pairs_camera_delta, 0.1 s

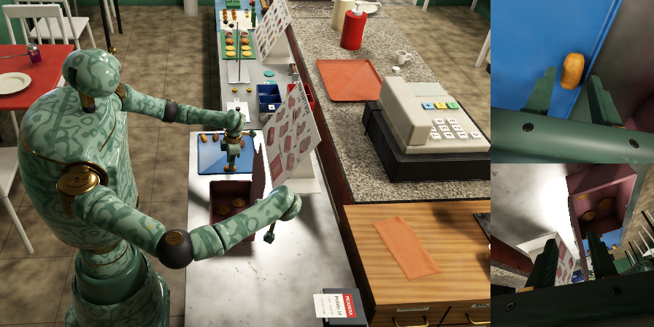R 66 152 1326, -15 25 96, -99 -7 -13, 35. L -60 0 1803, -9 77 64, 17 64 -75, 39. Base. Camera 2045, 3 -75 -66

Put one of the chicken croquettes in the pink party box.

R: position x=+0 y=+0 z=+0 | L: position x=-1 y=+11 z=+10 rotation rx=+0.1 ry=+0.1 rz=-0.3 | base forward=+0 left=+0 turn_left=+0.0
